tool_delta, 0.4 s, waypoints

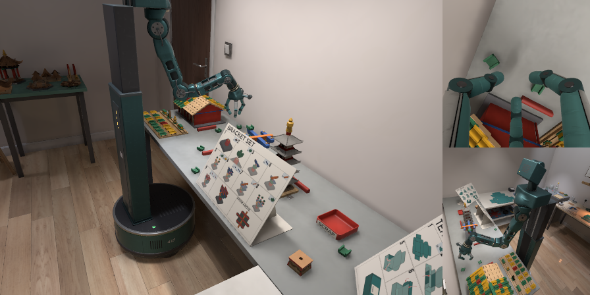R 114 605 1658, 3 100 4, -85 4 -52, 45, tips 0 -30 153, 27 15 152, -27 16 152. Base. Camera 729, 2 45 89, 100 -5 0

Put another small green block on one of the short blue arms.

R469440568503500496501t500500500i500500500m500500500 B500500500
